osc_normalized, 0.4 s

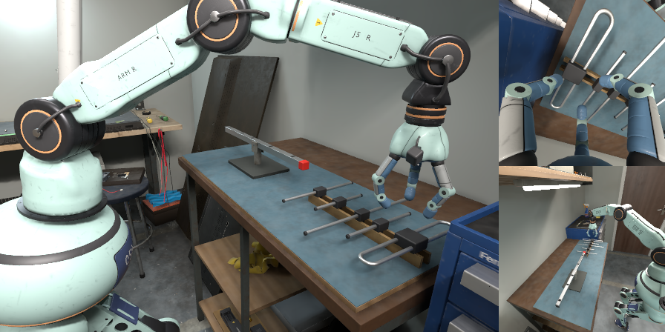R 600 -205 127, -1 0 -100, -32 95 1, 62, tips 0 -41 146, 33 19 146, -33 19 146. Base. Camera 215 -677 396, 17 92 -35, 98 -18 0

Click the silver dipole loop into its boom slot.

[0.029, -0.026, -0.044, 0.005, -0.003, 0.006, 0.02, 0.000, 0.000, 0.000, 0.000, 0.000, 0.000, 0.000, 0.000, 0.000, 0.000, 0.000, 0.000]
